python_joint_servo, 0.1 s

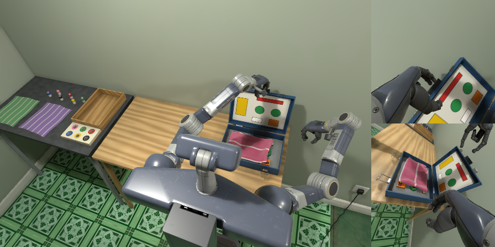R joints 38 75 -33 43 72 -101 -70, 603 -343 187, 0 0 -100, 41 91 0, 20, tips 15 29 125, 24 64 126, 6 64 125, -10 40 66, -21 39 60. L joints -4 90 -50 44 42 -63 16, 729 -64 340, 30 -12 -95, -86 39 -32, 48, tips 15 -15 124, 24 -78 125, 7 -78 125, -10 -40 66, -21 -39 59. Torso joints 548. Base. Camera -332 -156 1250, 59 32 -74, 37 -92 -10
right.servo_j([0.664, 1.307, -0.579, 0.749, 1.250, -1.763, -1.213])
right.gripper.move(0.020)
right.move_thumb(0.015, 0.029, 0.125)
right.move_index(0.024, 0.064, 0.126)
right.move_middle(0.006, 0.064, 0.125)
right.move_ring(-0.010, 0.040, 0.066)
right.move_little(-0.021, 0.039, 0.060)
left.servo_j([-0.077, 1.577, -0.867, 0.760, 0.741, -1.098, 0.284])
left.gripper.move(0.048)
left.move_thumb(0.015, -0.015, 0.124)
left.move_index(0.024, -0.078, 0.125)
left.move_middle(0.007, -0.078, 0.125)
left.move_ring(-0.010, -0.040, 0.066)
left.move_little(-0.021, -0.039, 0.059)
torso.move(0.548)
base.move(0.000, 0.000, 0.000)

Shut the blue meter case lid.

right.servo_j([0.663, 1.307, -0.579, 0.751, 1.250, -1.764, -1.212])
right.move_thumb(0.015, 0.028, 0.124)
right.move_middle(0.006, 0.065, 0.126)
right.move_ring(-0.010, 0.041, 0.065)
left.servo_j([-0.149, 1.610, -0.869, 0.563, 0.681, -0.992, 0.318])
left.move_thumb(0.015, -0.015, 0.125)
left.move_ring(-0.010, -0.041, 0.066)
